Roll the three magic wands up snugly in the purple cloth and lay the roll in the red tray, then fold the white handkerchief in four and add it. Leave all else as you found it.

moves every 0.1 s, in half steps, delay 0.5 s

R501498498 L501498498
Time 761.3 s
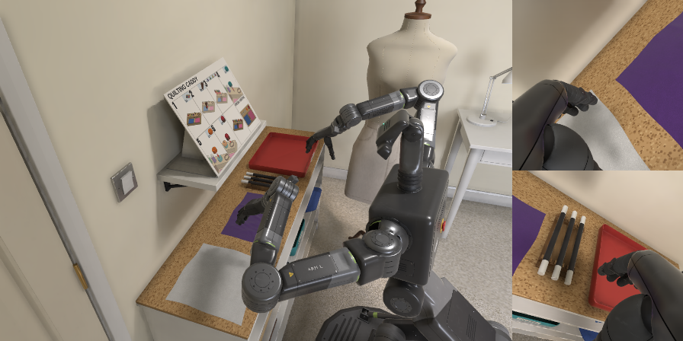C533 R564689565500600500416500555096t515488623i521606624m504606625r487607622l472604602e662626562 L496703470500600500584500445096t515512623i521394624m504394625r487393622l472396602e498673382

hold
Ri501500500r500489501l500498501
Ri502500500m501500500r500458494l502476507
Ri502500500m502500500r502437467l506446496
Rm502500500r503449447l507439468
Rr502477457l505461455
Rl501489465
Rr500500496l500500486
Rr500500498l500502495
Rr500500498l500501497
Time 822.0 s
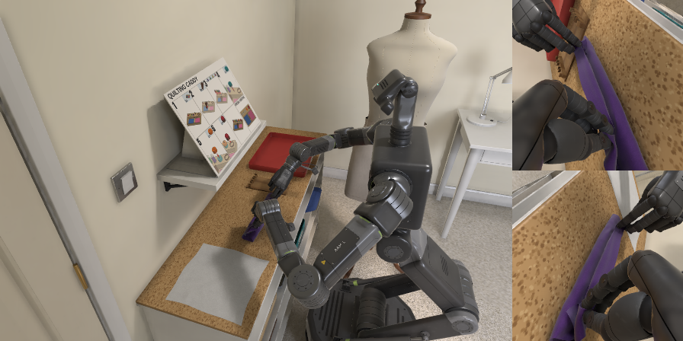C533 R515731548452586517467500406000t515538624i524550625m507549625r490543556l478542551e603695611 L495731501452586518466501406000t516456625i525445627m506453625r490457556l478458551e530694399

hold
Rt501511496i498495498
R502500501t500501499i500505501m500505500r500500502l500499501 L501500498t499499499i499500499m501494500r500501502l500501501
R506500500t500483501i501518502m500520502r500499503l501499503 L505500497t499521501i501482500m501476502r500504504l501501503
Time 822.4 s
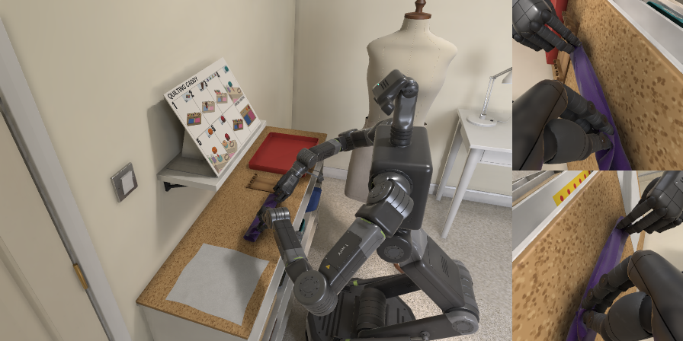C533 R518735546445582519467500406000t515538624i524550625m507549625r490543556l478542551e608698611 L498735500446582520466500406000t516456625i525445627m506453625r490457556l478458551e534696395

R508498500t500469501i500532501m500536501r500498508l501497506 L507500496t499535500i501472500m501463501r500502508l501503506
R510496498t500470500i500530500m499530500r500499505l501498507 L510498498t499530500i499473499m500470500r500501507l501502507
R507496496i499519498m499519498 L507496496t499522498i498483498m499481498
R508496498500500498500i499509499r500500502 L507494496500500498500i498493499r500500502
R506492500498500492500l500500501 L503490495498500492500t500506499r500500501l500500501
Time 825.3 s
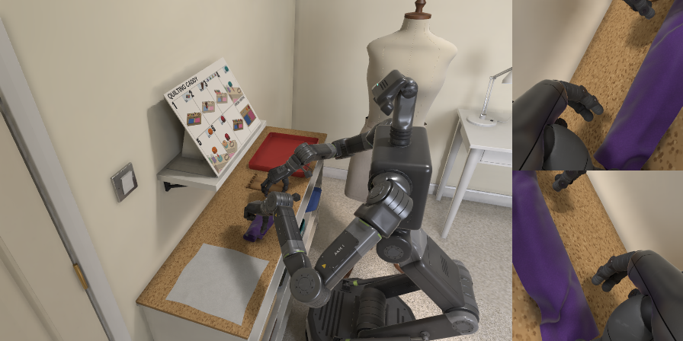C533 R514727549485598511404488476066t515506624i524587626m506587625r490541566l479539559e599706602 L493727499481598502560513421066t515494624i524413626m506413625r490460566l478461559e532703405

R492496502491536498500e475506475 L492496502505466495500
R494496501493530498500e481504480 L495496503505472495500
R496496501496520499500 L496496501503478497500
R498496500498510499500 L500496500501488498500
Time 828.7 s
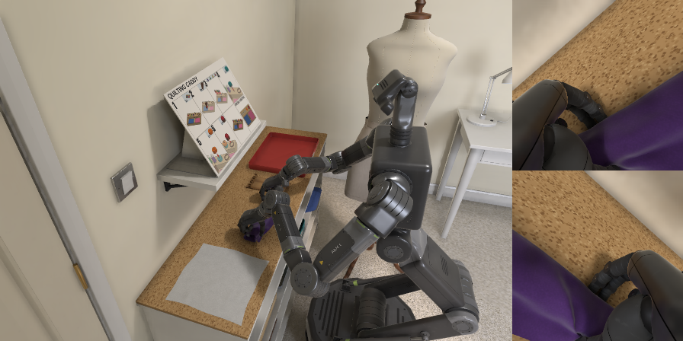C533 R510739550499600500406499533049t515508625i524572626m506571627r490541566l479539559e593715588 L490739501499600501594501467048t515491625i524430627m506428626r490460566l478461559e535713419

Ri499492499m500494499 Lt501485499i499509498r500500497
Rt501510499i500494500m500495500r500500497 Lt501490498i500506499m500504499l500500498
Rt501510499i500494499m500495500r500501497l500501498 Lt501490498r500500497l500500498
Ri500493499 Lt501490499i500507499m500504500l500500498
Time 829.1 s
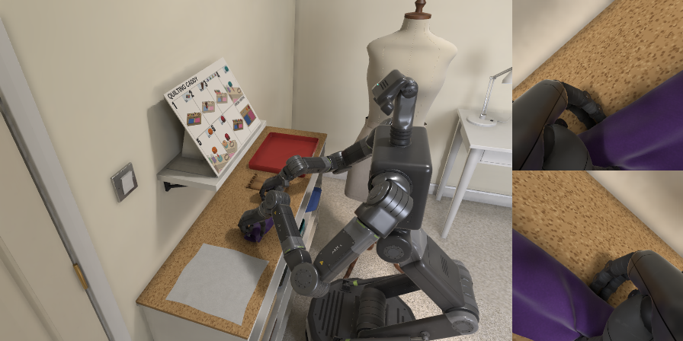C533 R511739549500600500406500533047t515510624i524572625m507571625r491541564l479539557e593715588 L490739500499600501594501467046t515490624i524430626m506428625r490460564l479460558e535713419

Rt501512498i500492498m499495499r500501497l500501498 Lt500489499i499508499r500499497l500499498
Ll500499498
Rm500495498r500501498l500501499 Lt501488498i499509498m499505499r500499498
Rt500513498l500501499 Lt501487498r500499498l500499499
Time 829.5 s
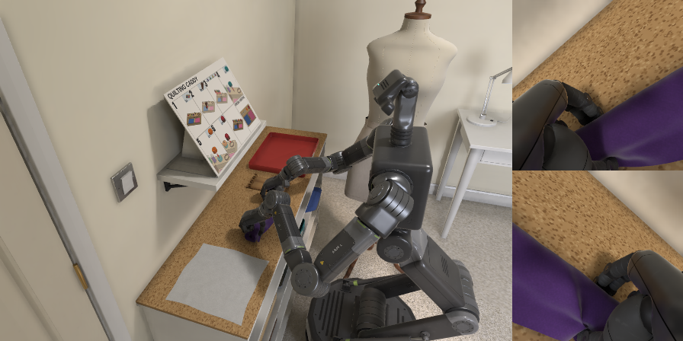C533 R511739549500600500406500533032t515518624i523566625m507565624r490540560l479539554e593715588 L490739500500600500594500467031t515481624i523436625m506434624r490460561l479461555e535713419

Rr499501499l500501499 Li499509498
Rm500495499 Lt501486498r499499499l500499499
Lm500505499r499498499
Rr500501500
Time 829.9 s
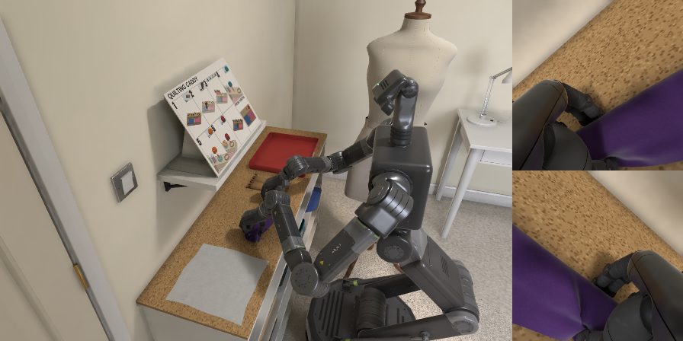C533 R511739549500600500406500533031t515518624i524564625m506563625r490541557l478540552e593715588 L490739500500600500594500467030t515482624i524437626m507436625r490459558l479460552e535713419

Ri498492498 Li499509497m500506498r500499500
Rm499494498 Lt501485498
Rt501513498 Lt501487498i499508498
R500496500t501508499i500496500m500497499 L500496500t501491498i499505499m500502499
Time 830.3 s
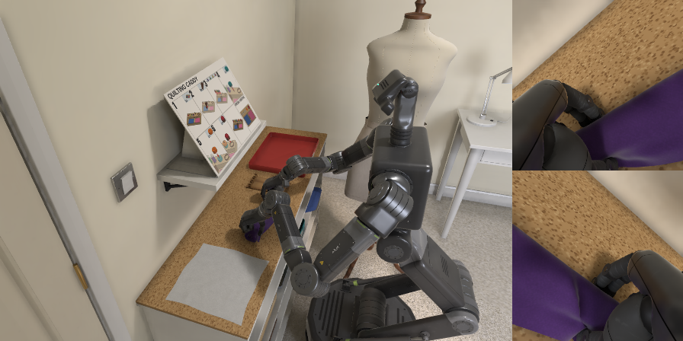C533 R511739549500600500406500533031t515518624i524564625m507563625r490542556l478541551e593715588 L490739500499600501594501467030t515482624i524438626m506436625r490458556l478459551e535713419

R500486500 L500486500m500503500
R500474500t500508499m500496499 L500474500t501490498i499507499
R502464500500500502500t500508498i499494498m500495499 L502464500500500502500t500494499i499505499m500502500
R502456500501500506500 L502456500501500504500t500494499i499506499m500502500
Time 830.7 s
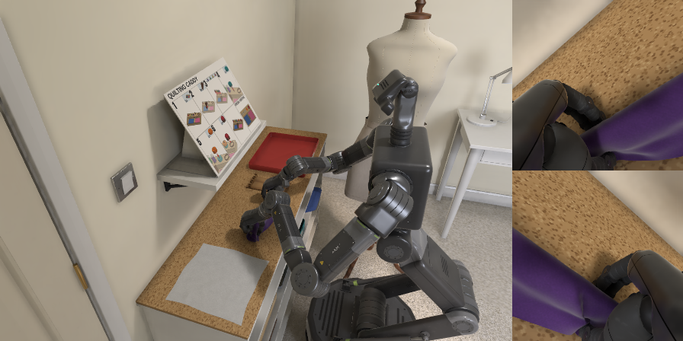C533 R511739549500600500406500533018t515525623i523558624m506559624r490543556l478541551e593715588 L490739500500600500594500467017t515475624i524444624m506441623r490457556l478458551e535713419

R504446499504500507500t500509498i499494498 L504444499502500508500t500492498m500503499
R502440500504500507500e482482509 L504440499502500508500i499507498m500504499
R502440500502500508500i499494499m499496499e480480509 L504442499502500508500
R502456500501500506500m499495499 L502456500501500506500t501493499i499506498m500502500
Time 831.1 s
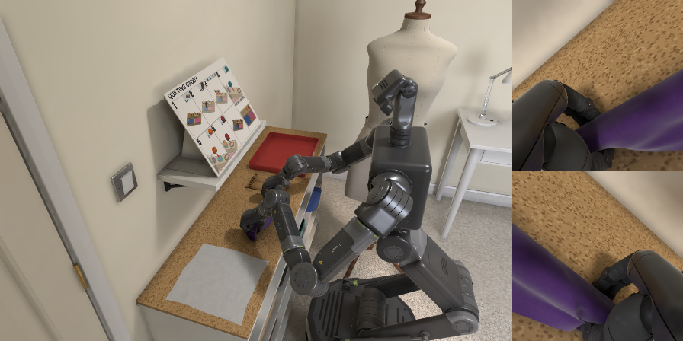C533 R511736549500600500406500533015t516528624i523558625m506558624r490543556l478541551e592714588 L490736500500600500594500467011t516470623i524445625m506443624r490457556l478458551e534712419

Rt500508498i500495499 Lt500497500i499504499m500500501l500500501
R504494499i500494499m500497499 Lt500500501i500502500r500501502l501501502
Rt500506499i500495499 L502498500r500502503l501501503
Rt500505500m500498500 Lt500499500r500502504l501501503
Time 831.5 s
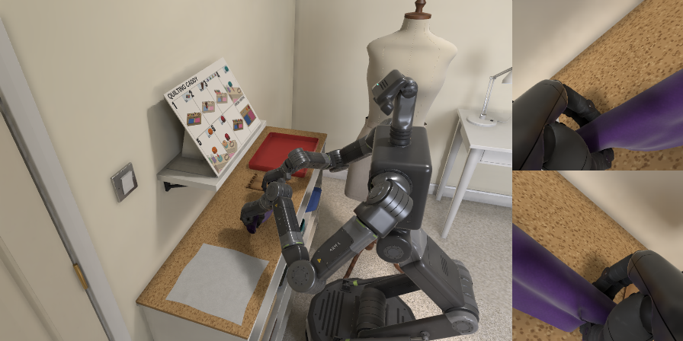C533 R511728549496600502406496533015t516527624i523557625m507557624r490543556l478541551e590713589 L490728500496600501594504467010t515470623i524446625m506445624r490457556l478458551e532710420

Rt500503500l501500501 Li499504499r500501504l501501503
Rt500503500i499496499r500499501 Lt500498500r500501504l500501503
Rt500502500m500499500r500499503l501499503 Lt500499500i499503499l500501503
Rt500502500r500498504 Lr500500502
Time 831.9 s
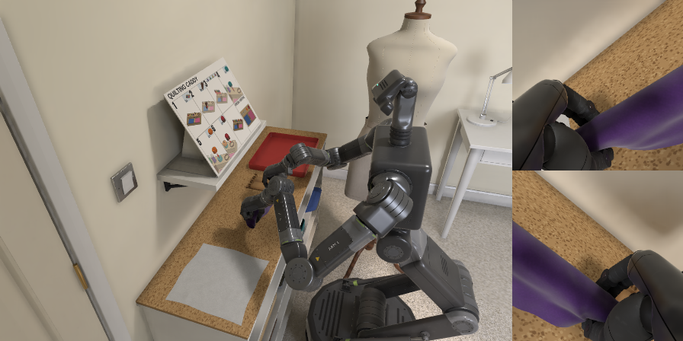C533 R511722549493600502406493533008t516531623i524555625m506553624r490543556l478541551e588711590 L490722500493600502594507467009t515470624i524447625m506445624r490457556l478459551e530709421

Rr500499504l500499503 Lr500500502
Rt500502499i499497499r500499503l500499503 Ll501500501
Rt500502500r500499503
Rl501500502
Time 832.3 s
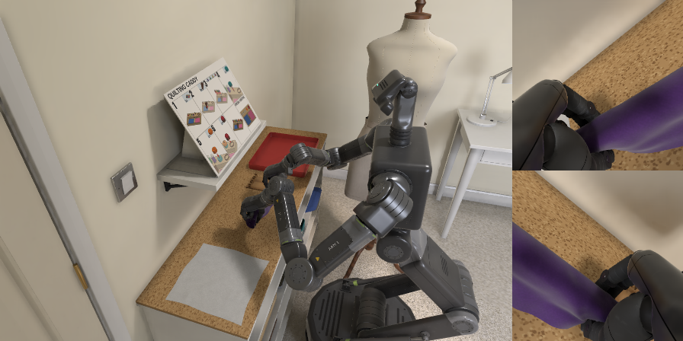C533 R511722549493600502406493533009t516530624i524555625m506553624r490543556l478541551e588711590 L490722500493600502594507467011t515472624i524447626m506445625r490459561l479460555e530709421

Rr500500502l501500502 Lr500500501l500500501
Ri500497500m500500501
Rr500500501
Rl500500501e503518481
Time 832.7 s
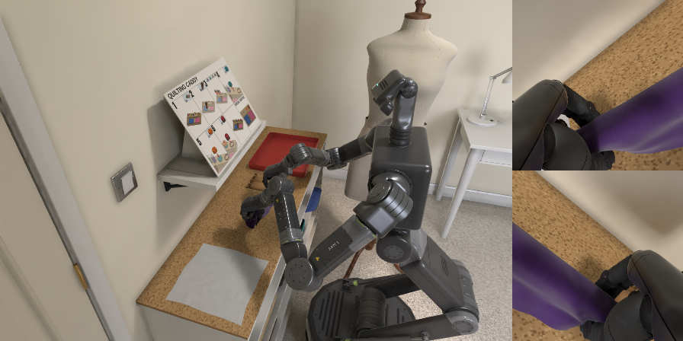C533 R511722549493600502406493533010t515528624i524555626m506553625r490541561l478540555e588711590 L490722500493600502594507467012t515473624i524447626m506445625r490460563l479461557e530709421

R500496500i499495499m500499500e509542452 Lr500500501
Rr500500501e513556429
Re514556418
Ri499494498e513552412
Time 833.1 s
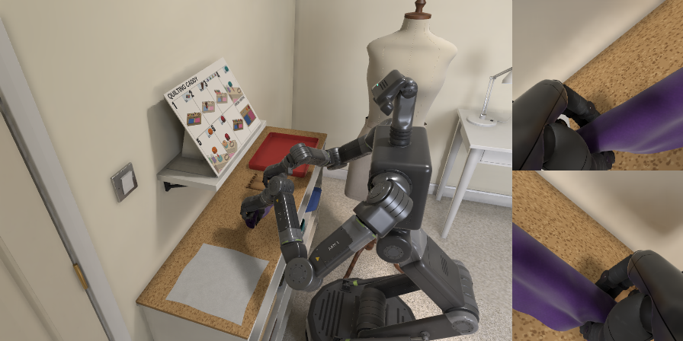C533 R511722549493600502406493533012t515527625i524556626m506553625r490541564l479539558e588711590 L490722500493600502594507467012t515473624i524447626m506445625r490460564l479461559e530709421

Rt500505499e510546409
Re509540403
Re507528414
R504498499
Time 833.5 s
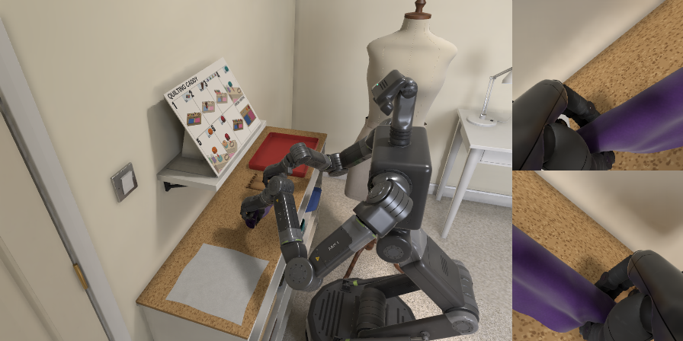C533 R511722549493600502406493533013t515527625i525557627m506552626r490540564l479539558e589717582 L490722500493600502594507467012t515473624i524447626m506445625r490460564l479461559e530709421

hold
R502498501
hold
hold
